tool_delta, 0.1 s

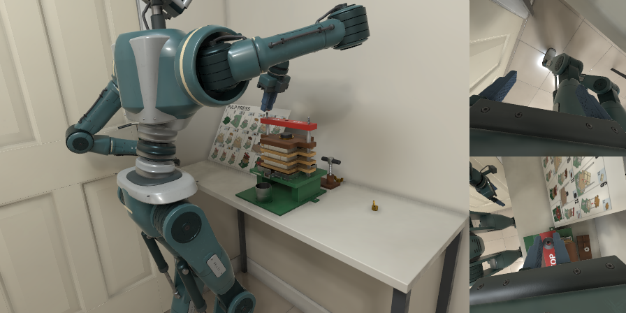R 106 166 1099, -26 92 31, 77 0 64, 21. L -299 524 1144, 4 99 -10, 83 -9 -55, 110. Base. Camera 1239, -2 30 95, 100 7 0

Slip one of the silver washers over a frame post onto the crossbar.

R498500508500499500479 L500500500500500500500 B500500500
